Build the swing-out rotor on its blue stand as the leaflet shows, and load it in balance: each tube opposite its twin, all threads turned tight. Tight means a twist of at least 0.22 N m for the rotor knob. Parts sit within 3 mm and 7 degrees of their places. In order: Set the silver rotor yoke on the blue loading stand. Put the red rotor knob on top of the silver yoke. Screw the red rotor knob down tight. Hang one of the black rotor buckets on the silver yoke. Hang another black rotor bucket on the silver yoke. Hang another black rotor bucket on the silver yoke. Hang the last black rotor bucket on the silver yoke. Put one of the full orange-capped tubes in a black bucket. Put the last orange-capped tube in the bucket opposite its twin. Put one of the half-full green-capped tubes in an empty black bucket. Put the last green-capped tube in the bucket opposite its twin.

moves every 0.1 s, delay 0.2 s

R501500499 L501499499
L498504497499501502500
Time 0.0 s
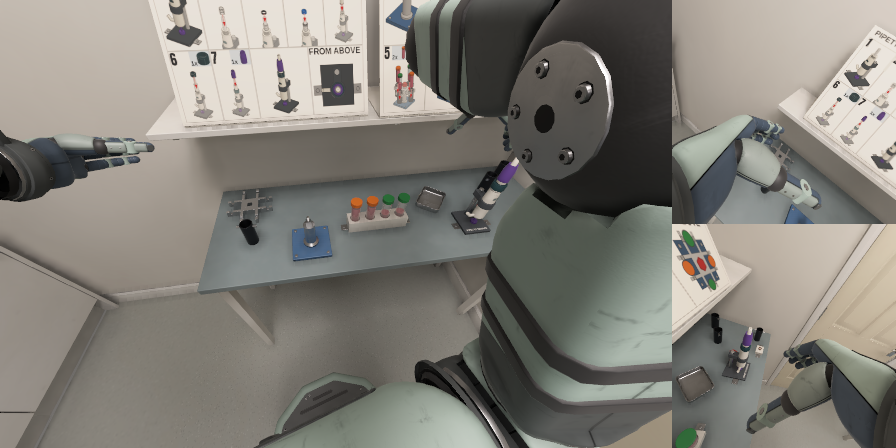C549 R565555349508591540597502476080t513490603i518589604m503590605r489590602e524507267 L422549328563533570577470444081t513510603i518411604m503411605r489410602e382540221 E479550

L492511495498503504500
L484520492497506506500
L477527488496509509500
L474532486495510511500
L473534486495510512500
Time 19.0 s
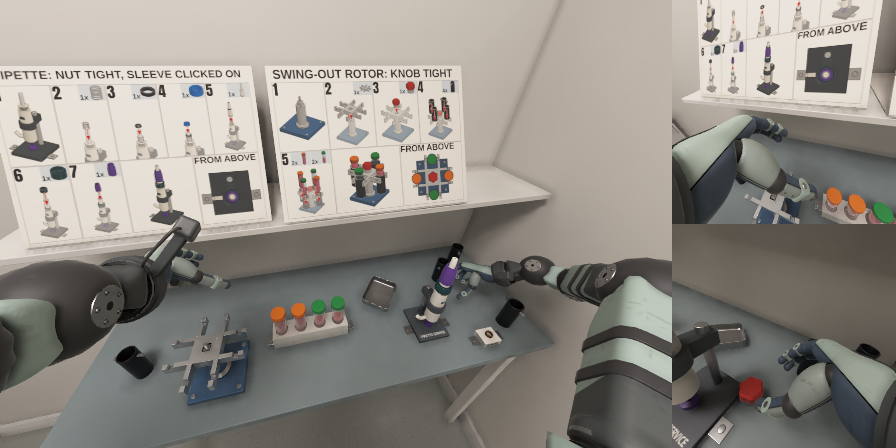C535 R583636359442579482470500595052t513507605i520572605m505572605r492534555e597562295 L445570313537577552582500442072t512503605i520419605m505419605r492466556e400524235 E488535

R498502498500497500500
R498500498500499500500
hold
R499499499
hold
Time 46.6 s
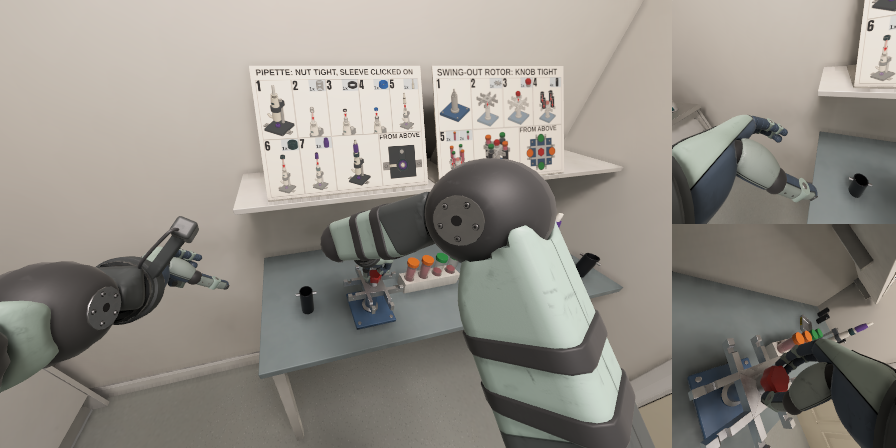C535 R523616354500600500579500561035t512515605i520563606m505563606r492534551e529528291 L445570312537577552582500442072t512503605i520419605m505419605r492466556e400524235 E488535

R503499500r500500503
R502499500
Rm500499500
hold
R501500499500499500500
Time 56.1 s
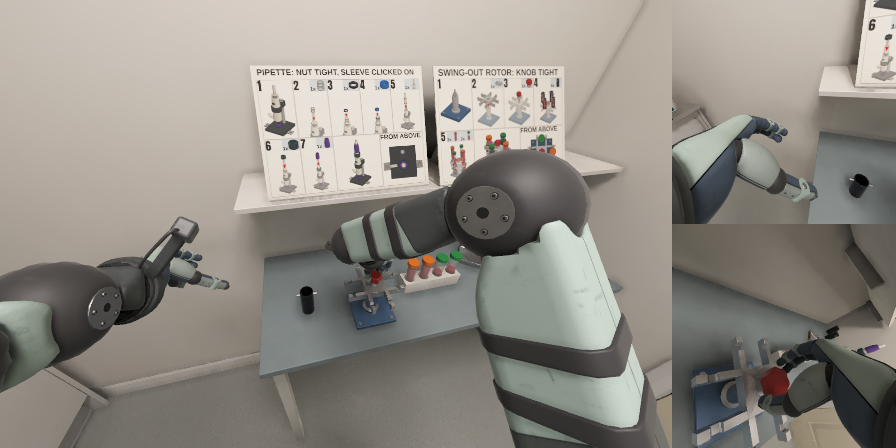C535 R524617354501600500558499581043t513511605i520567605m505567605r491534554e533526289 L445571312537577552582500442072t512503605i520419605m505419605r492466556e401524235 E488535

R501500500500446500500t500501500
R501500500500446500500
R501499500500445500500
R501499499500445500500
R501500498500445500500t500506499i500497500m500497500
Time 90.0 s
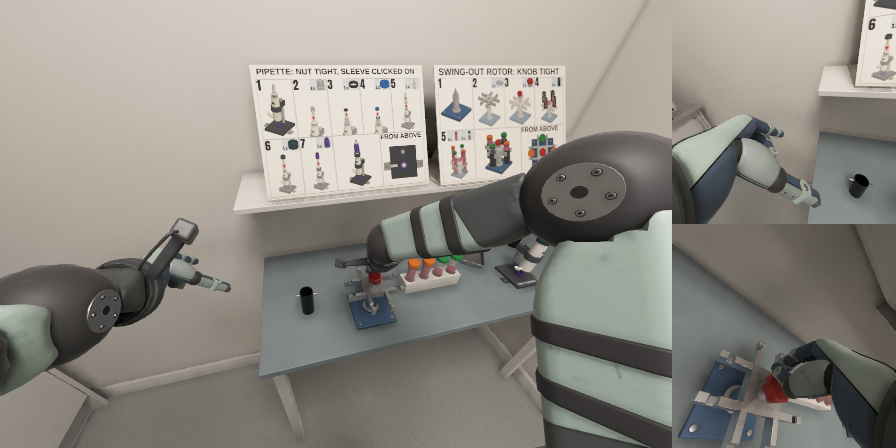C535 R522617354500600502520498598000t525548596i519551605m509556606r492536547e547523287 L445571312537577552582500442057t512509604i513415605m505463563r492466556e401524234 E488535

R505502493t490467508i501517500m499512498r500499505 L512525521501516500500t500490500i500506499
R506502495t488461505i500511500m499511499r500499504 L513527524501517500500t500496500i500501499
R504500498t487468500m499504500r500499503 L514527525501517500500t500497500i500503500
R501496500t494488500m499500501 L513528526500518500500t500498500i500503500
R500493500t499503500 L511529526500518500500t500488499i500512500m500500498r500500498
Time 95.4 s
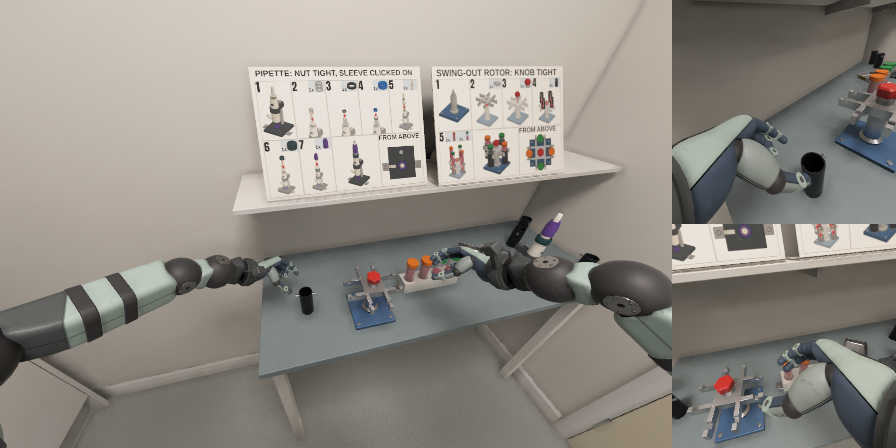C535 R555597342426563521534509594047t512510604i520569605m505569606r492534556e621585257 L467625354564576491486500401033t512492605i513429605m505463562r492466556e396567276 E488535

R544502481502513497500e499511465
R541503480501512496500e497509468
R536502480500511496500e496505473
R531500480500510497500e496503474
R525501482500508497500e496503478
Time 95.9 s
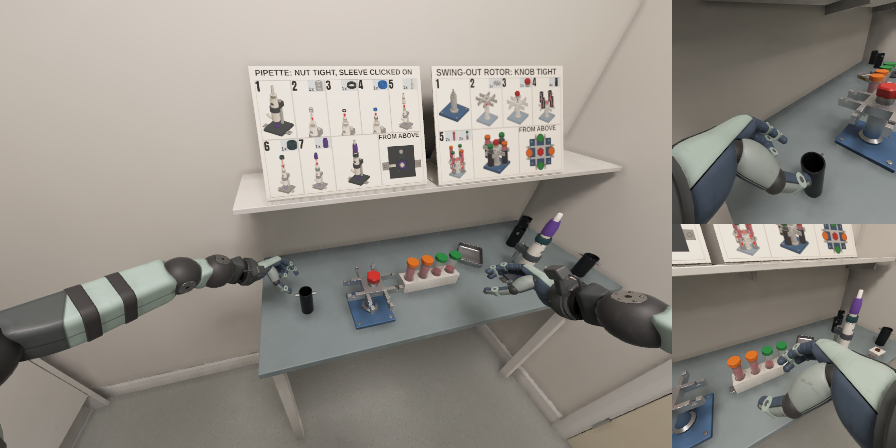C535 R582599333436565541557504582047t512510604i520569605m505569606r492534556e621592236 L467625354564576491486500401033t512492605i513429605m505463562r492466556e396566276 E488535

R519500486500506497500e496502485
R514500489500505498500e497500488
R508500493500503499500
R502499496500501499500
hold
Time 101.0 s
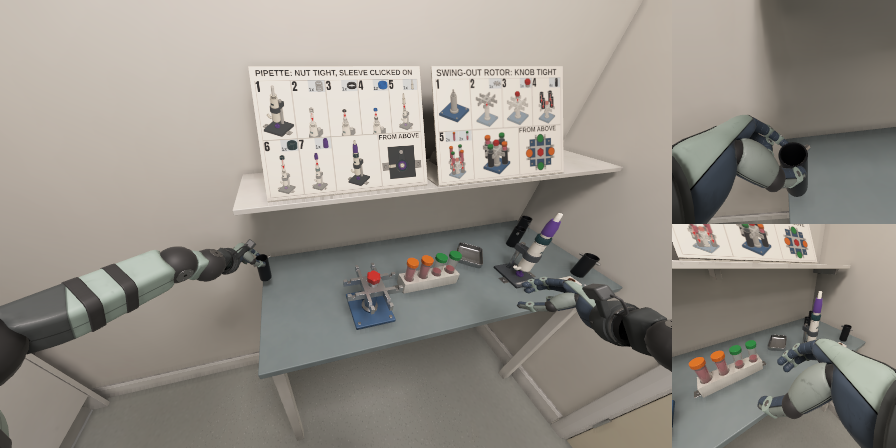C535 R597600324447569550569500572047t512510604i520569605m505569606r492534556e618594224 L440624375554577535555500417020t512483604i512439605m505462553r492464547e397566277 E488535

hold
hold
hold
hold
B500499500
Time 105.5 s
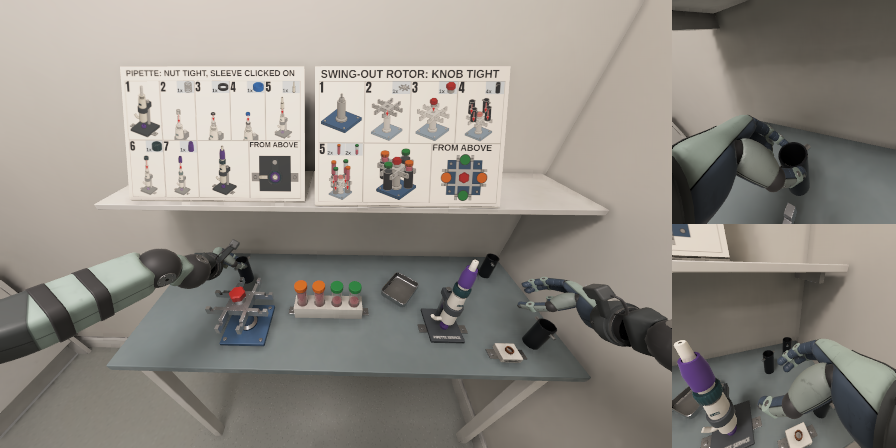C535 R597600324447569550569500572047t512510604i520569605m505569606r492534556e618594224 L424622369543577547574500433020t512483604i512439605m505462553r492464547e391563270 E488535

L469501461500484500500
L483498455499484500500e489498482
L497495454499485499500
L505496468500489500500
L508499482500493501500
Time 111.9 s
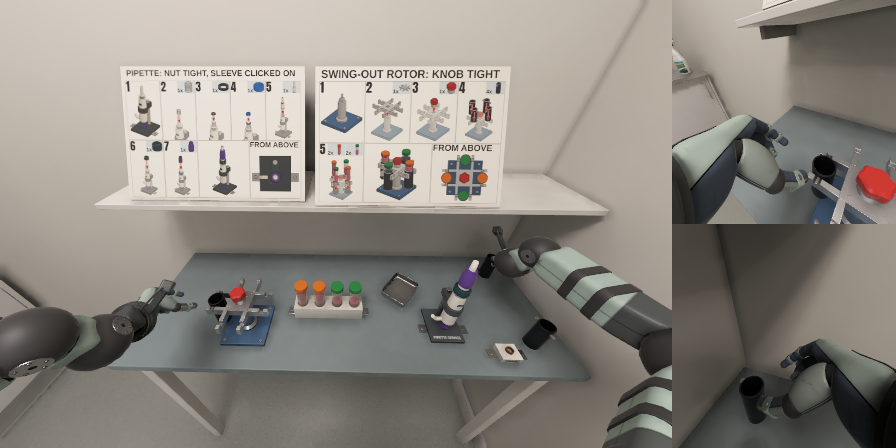C535 R629625378507568573600500490032t513508604i513570605m505537563r492534556e612580281 L411612330535576555585500447026t512487604i512433605m505464562r492467555e378554240 E488535

hold
hold
R498504505
R496510511500501500500t500502500i500498500
R498513515t500506500i500495500m500500499r500500499
R500514516t500502500i500499500m500499500r499500500
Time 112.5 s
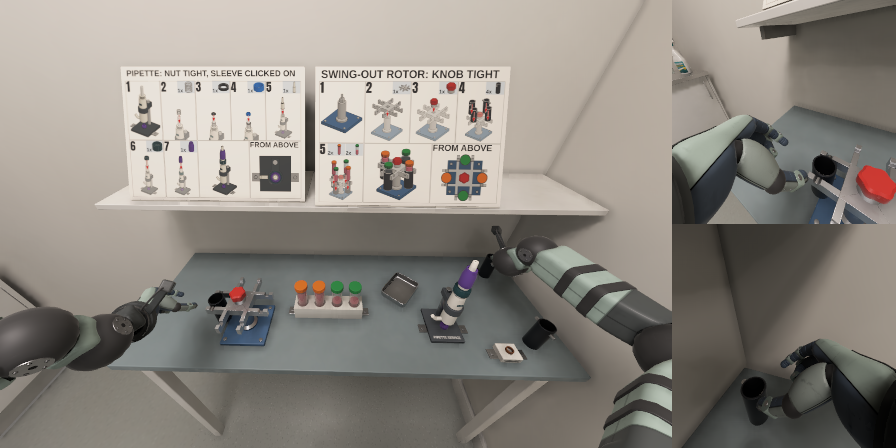C535 R629626379508568573599500490032t513508604i513570605m505537563r492534556e610580284 L411612330535576555585500447026t512487604i512433605m505464562r492467555e378554240 E488535

R500511512t500504500i500497500m500499500r499500500
R500508507t500506500i500495500r500500501
R500503503t500504500r501500500
R500500500t500504500i500495500m500501500
Rt500504500i499500500
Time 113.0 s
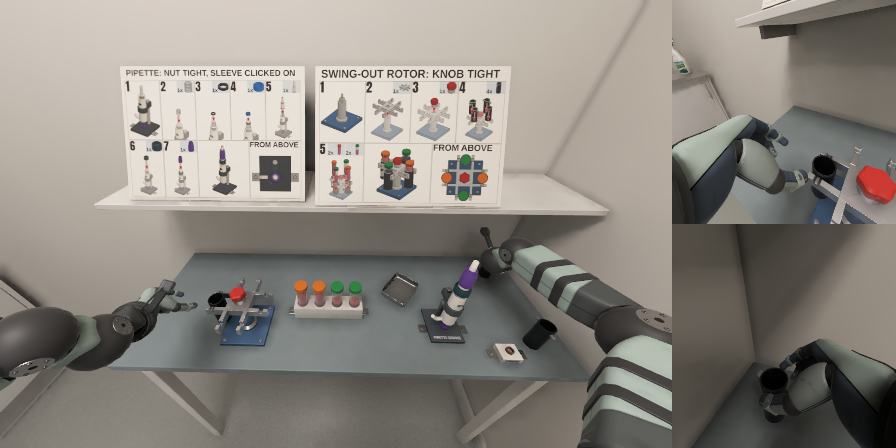C535 R629632386508569572599500489026t513513605i513566605m505536562r491534555e605582291 L411612329535576555585500447026t512487604i512433605m505464562r492467555e378554240 E488535

Rt500503500i500497500
Rt500507499i501492499m500500498r500500498
R500496499t501511497i502486497m500500497
R501493498t501512497r500500497
R503490492501496500500t501514497i501486497m500500497
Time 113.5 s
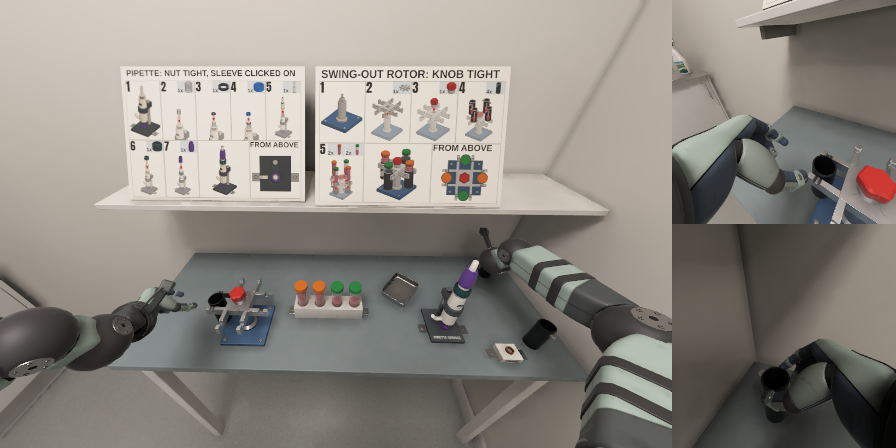C535 R629633387508568572599500489020t513517605i513563606m505537562r492534555e605582291 L411612330535576555585500447026t512487604i512433605m505464562r492467555e378554240 E488535

R505488485500490500500r500500498
R504485479500486500500m500500497r500500498
R500483477500483500500r500500498
R496481476500482500500
R492480476501481500500m500500498r500500498
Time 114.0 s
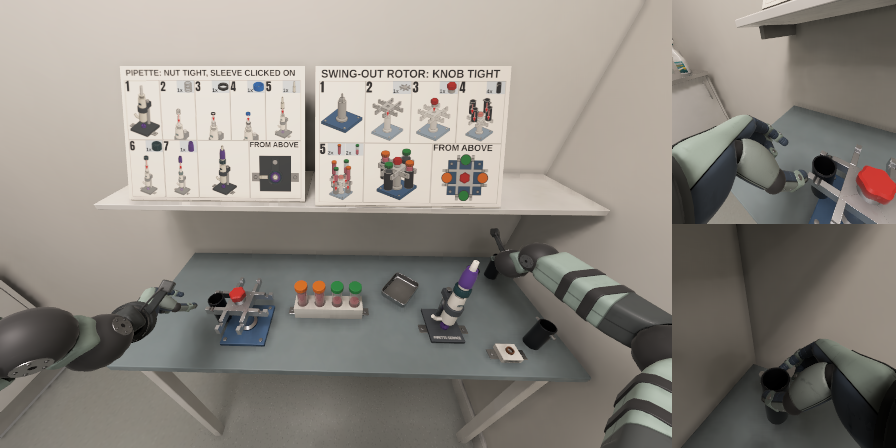C535 R630628382499569573600500502019t512517604i512561605m505537557r492534551e612581280 L411612329535576555584500447026t512487604i512433605m505464562r492467555e378554240 E488535

R489478474501481501500
R487477471500481501500
R486476467500482500500m500501498r500501499
R484475464500482500500e505506463
R482474462499481500500
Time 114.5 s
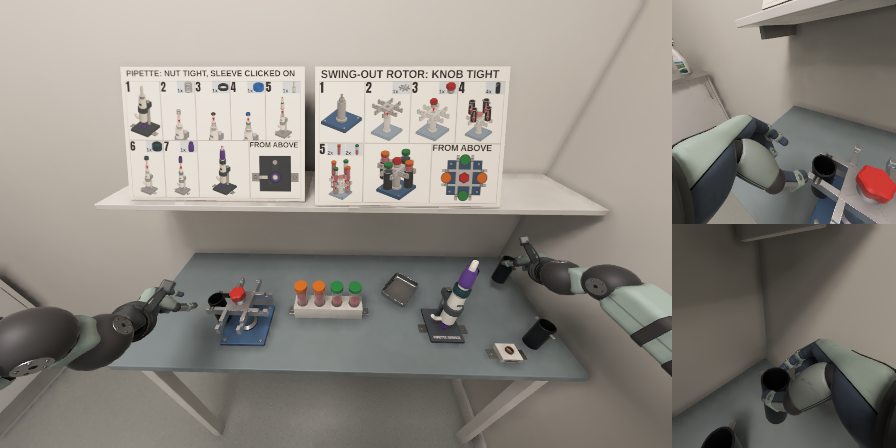C535 R625618368473568568593500537019t512517604i512561605m505537555r492534549e621584257 L411612330535576555584500447026t512487604i512433605m505464562r492467555e378554240 E488535

R480474460499481500500r499501499
R479475460500481501500
R477476460500481501500
R476478462500482501500
R476480464500482501500
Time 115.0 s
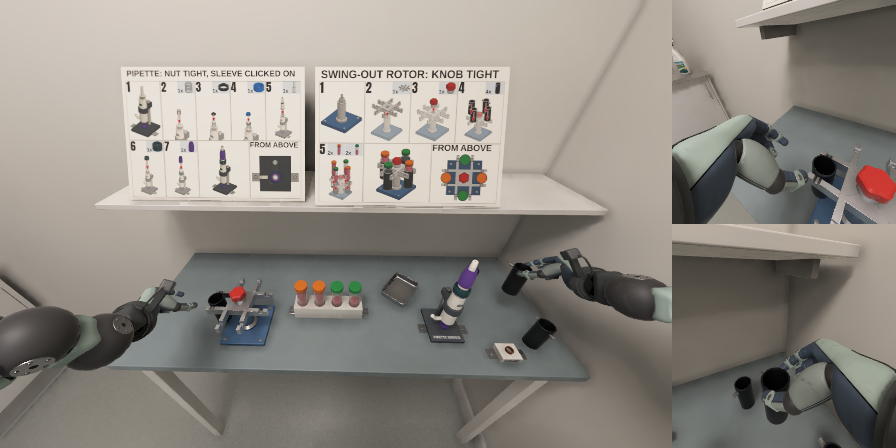C535 R614605346452568555574500567020t512517604i512561605m505538553r491535548e621589238 L411612330535576555585500447026t512487604i512433605m505464562r492467555e378554240 E488535

R475483466499481500500
R474485469499481500500
R472487473500481501500e499497492
R469489475500481501500e499492490
R464491478499481501500e500492496
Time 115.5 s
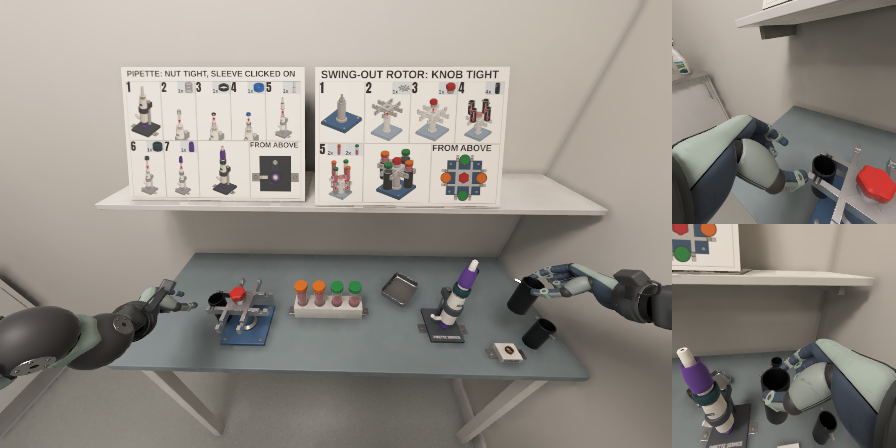C535 R600595326436569534547499588020t512517604i512561605m505538553r491536547e620592230 L411612330535576555585500447026t512487604i512433605m505464562r492467555e378554240 E488535

R459491482500482501500
R454491487500483500500
R450491492500484500500
R448491496500486501500
R447492500500488501500
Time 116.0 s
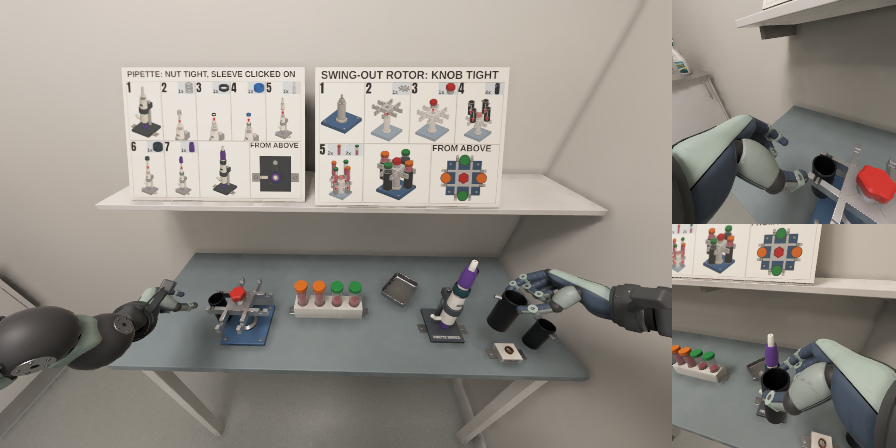C535 R579590315428569510514500599020t512517604i512561605m505538553r491536547e620589229 L411612330535576555585500447026t512487604i512433605m505464562r492467555e378554241 E488535

R447495503500489500500
R447497506500490500500
R447498510500491501500
R448500512500492501500
R449503513500493500500
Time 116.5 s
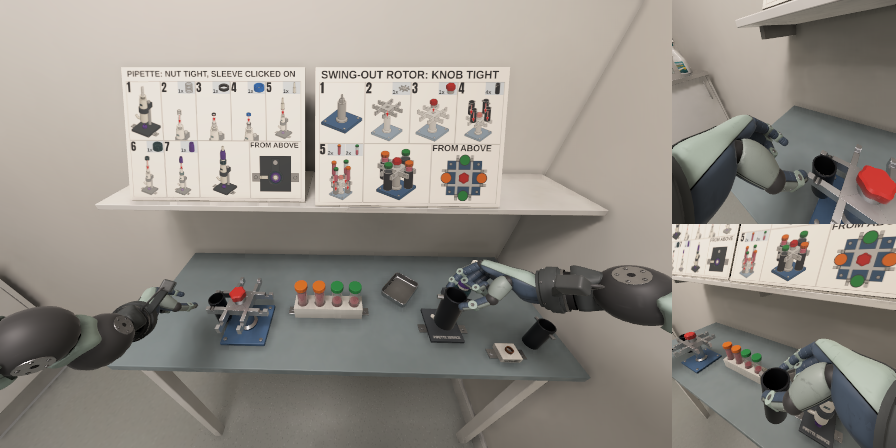C535 R550587315428569493490500600020t512517604i512561605m505538553r491536547e622585246 L411612330535576555585500447026t512487604i512433605m505464562r492467555e378554240 E488535

R449504515500494500500
R450504517500495501500
R451505518500496501500
R453506519500498500500
R453506520
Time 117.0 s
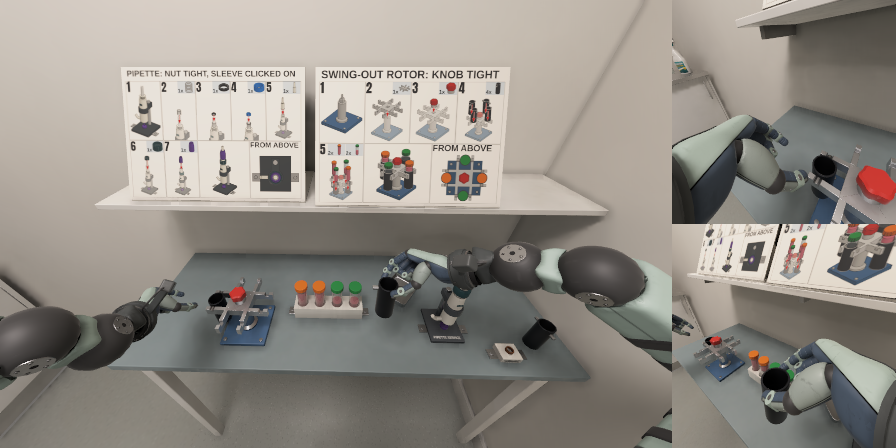C535 R521589324429568483477500597020t512517604i512561605m505538553r491536547e616575273 L411612330535576555585500447026t512487604i512433605m505464562r492467555e378554240 E488535

R453506520501501500500e464494544
R453506521501503500500
R453506522500505500500
R455506523500507500500
R456508526501509500500
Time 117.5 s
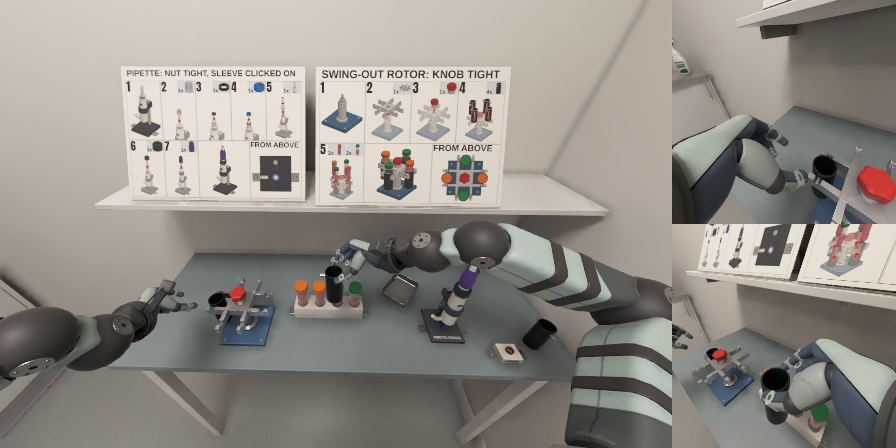C535 R495592336429569482476500597020t512517604i512561605m505538553r491536547e598570297 L412612330535576555585500447026t512487604i512433605m505464562r492467555e378554240 E488535

R459510528501510500500
R462512530500510500500
R465516532500510500500e455508517
R469521532501508500500
R472526531501506501500
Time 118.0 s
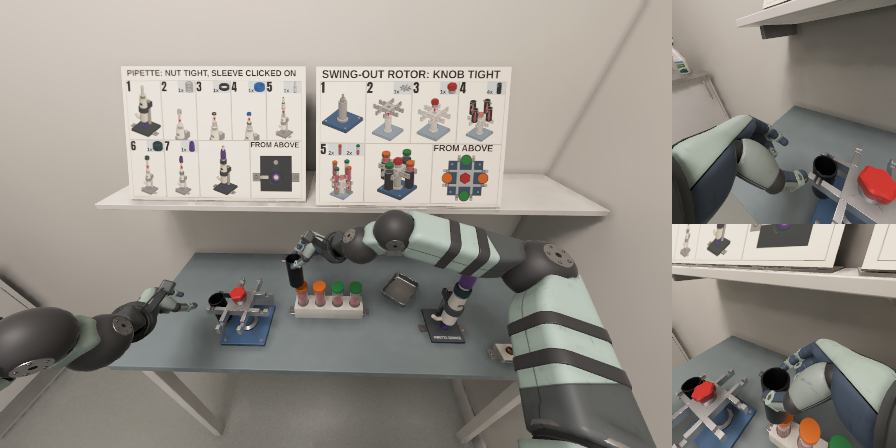C535 R471598351428569493492501600020t512517604i512561605m505538553r491536547e573567312 L412612329535576555585500447026t512487604i512433605m505464562r492467555e378554240 E488535

R471531524501501501500
R469534516501495500500t500513497r500501499
R466527507500488500500
R465518501500485501500
R472510498501487501500
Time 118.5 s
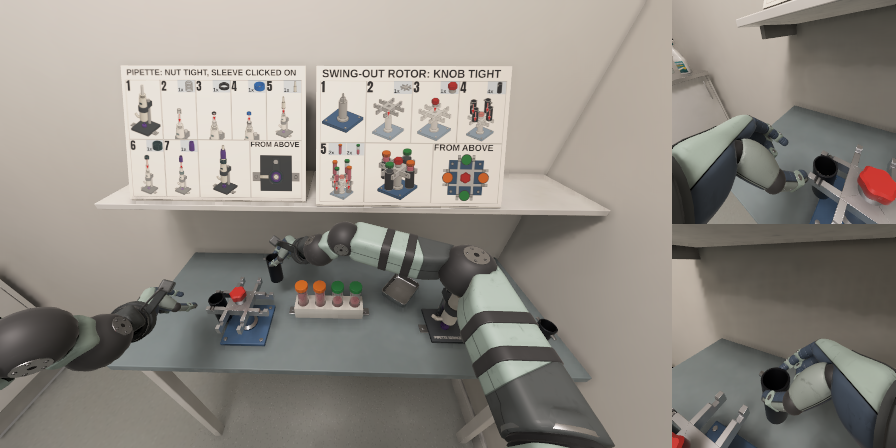C535 R454611366427569498498500600020t512517604i512561605m505538553r491536547e552576317 L412612329535576555585500447026t512487604i512433605m505464562r492467555e378554239 E488535

R483505497501491500500
R490501498500494500500
R494500499500496500500
R497500499
R499500499
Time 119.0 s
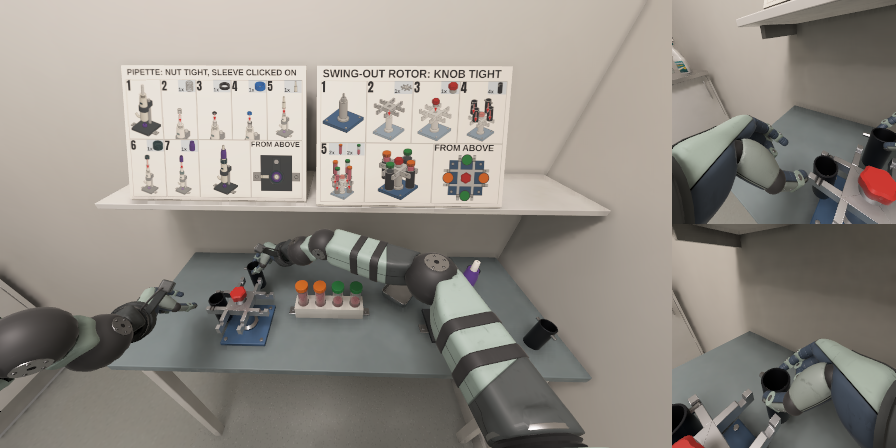C535 R438620366430569482476501597019t511517604i512561605m505538553r491537546e540579317 L412612329535575555585500447026t512487604i512433605m505464562r492467555e379554239 E488535

R500499499500500501500
hold
hold
hold
hold
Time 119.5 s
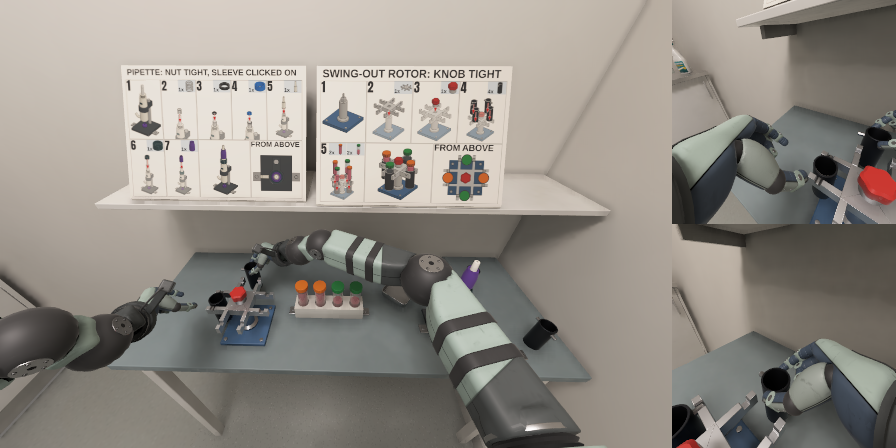C535 R437620366430568481474500597019t511517604i512561605m505538553r491537546e538580317 L412612329535576555585500447026t512487604i512433605m505464562r492467555e379554239 E488535

hold
R503499499t502513497
hold
hold
R502498499
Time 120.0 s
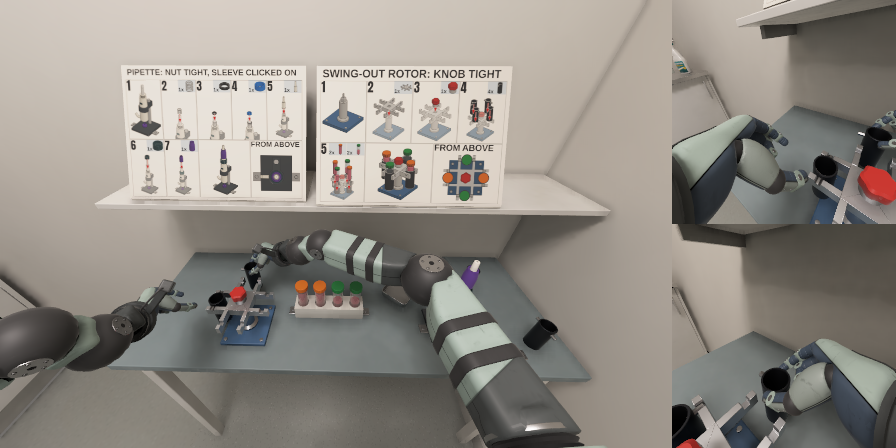C535 R437620366430568481474500596019t511517604i512561605m505538553r491537546e539580317 L412612329535575555585500447026t512487604i512433605m505464562r492467555e379554239 E488535

hold
R502498498
R503498490501502501500e505504502
R505496481501504502500e513506503
R505497477500503501500
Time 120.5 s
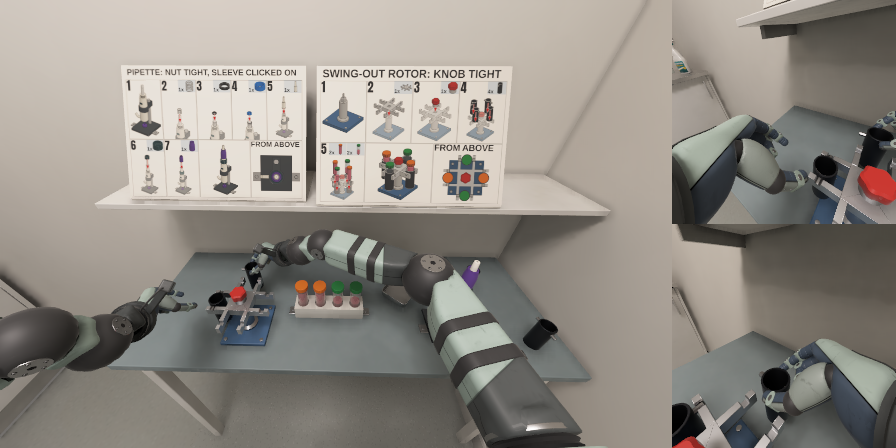C535 R437620366430568481474500597019t511517604i512561605m505538553r491537546e539580317 L412612329535576555585500447026t512487604i512433605m505464562r492467555e379554239 E488535

R503499478
R500502485
R499507493
R500508498
R501505499
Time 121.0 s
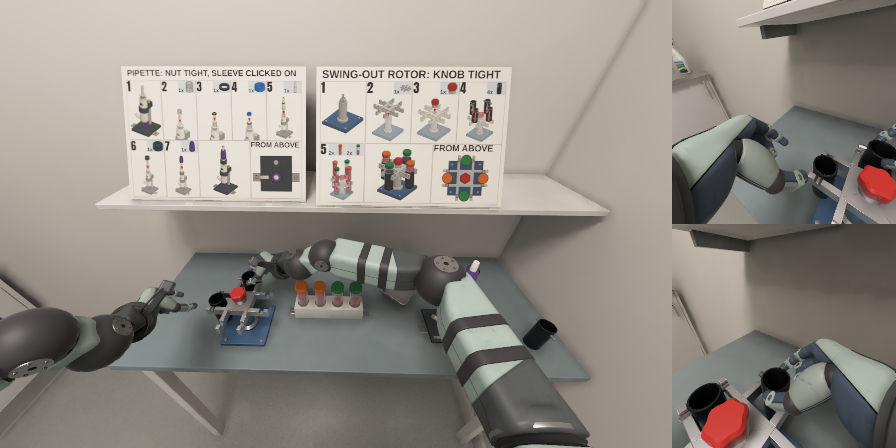C535 R438620356428568484478499598019t512517604i512561605m505538553r491537546e545581317 L412612329535575555584500447026t512487604i512433605m505464562r492467555e378554240 E488535

R502503499
hold
R501501498
hold
hold
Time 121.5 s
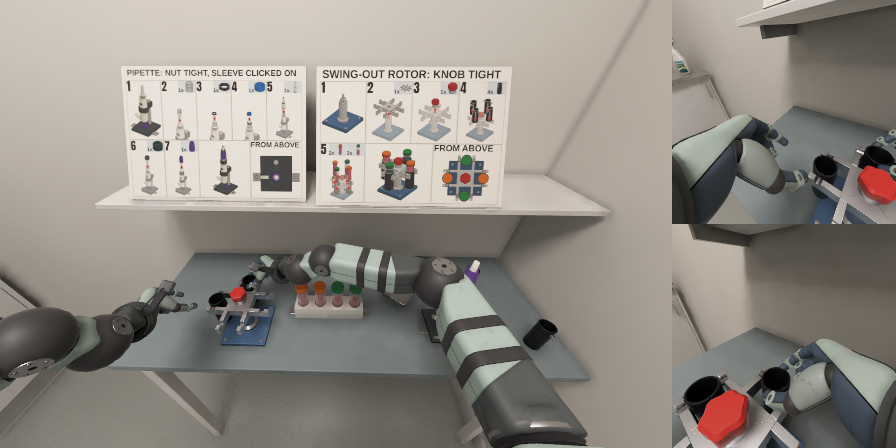C535 R438623356428568484478499597019t512518604i512562605m505538553r491537546e544583317 L412612329535576555585500447026t512487604i512433605m505464562r492467555e379554240 E488535

hold
R501500499t501507499i501492499
Rt500501500i500499500
R501495499t500499500i500501500
R502490499t500501500i500499500
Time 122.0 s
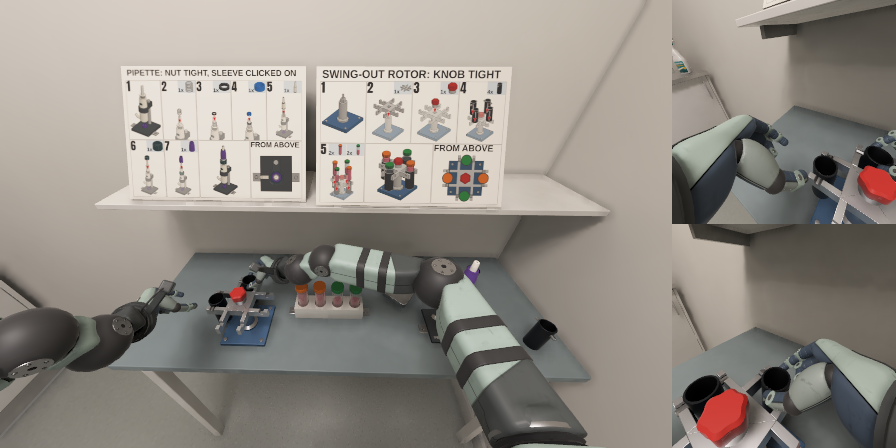C535 R438623356428568484478499597020t512518604i512562605m505538553r491537546e544583317 L412612329535576555585500447026t512487604i512433605m505464562r492467555e378554239 E488535

R508490498t500500499i500499500
R517492497501498500500t500499500i500500499
R528488495501496499500t500495500i500504500m500499502r500499502
R538485491500495498500t501492501i501507500m500499505r500498505
R545483488500494498500t501492500i501507500m500499506r501498506e544492494
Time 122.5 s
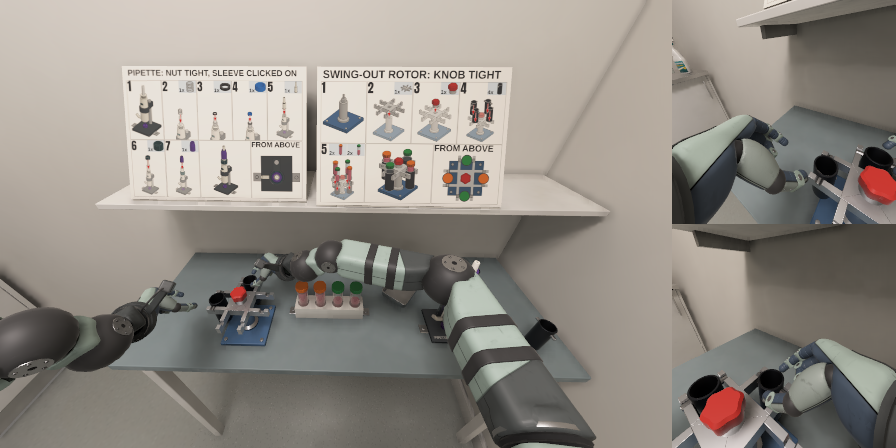C535 R442620355428568483476499597020t512517604i512563605m505538553r491537546e548581318 L412612329535575555585500447026t512487604i512433605m505464562r492467555e379554240 E488535

R549481487501493498500m500500506r501498505
R551481485501492498500t500498500i500502500m500500504r500499504
R550481483500492498500m500500503
R549484480500493498500
R548486479500493498500r500500501e541496478
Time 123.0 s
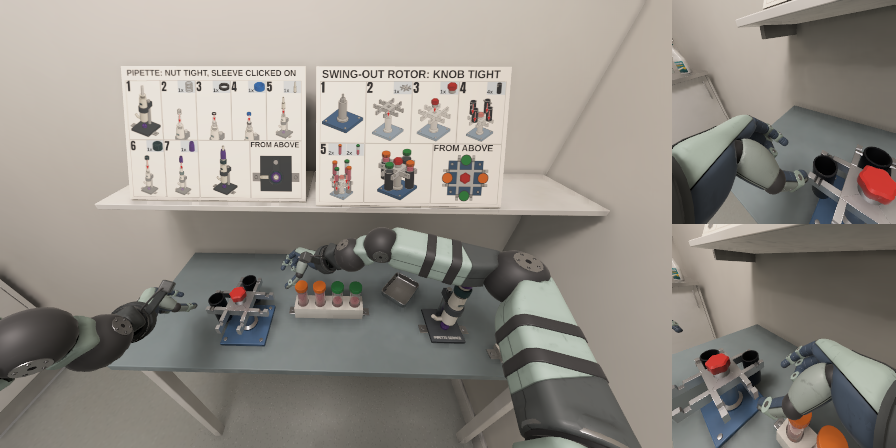C535 R466611349433571476465498594033t512508604i513570605m505537561r492533554e572575313 L412612329535575555584500446026t512487604i512433605m505464562r492467555e378554239 E488535

R548487478501493498500e540500475
R548487477501494498500
R549488476500495498500
R549489476500495498500
R549491476501495498500
